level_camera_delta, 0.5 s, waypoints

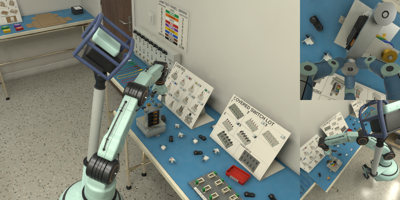R 51 1095 1602, 0 100 -1, -48 0 88, 21, tips 0 -18 146, 16 10 146, -17 9 145. Base. Camera 1284, 0 55 83, 100 1 0

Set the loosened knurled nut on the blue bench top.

R500499500501374501485t500516492i482487489m518491489 B500500500
